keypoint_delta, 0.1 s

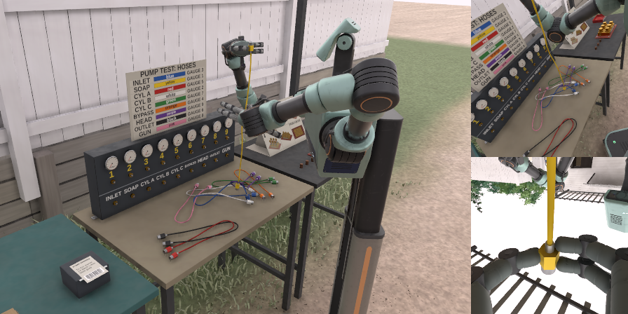R 66 238 1468, 31 -17 -94, 95 0 31, 13, tips 0 -16 129, 12 13 130, -12 13 130. L 60 430 1219, -2 34 94, 91 40 -13, 126, tips 0 102 126, 12 -103 129, -12 -103 129. Base. Camera 981, 1 42 91, 100 -3 0

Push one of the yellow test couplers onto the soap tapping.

R502500500512499505488499497t500514492i500488494m500488493 L502499501499501499499501500t500500500i500500500m500500500 B481478501
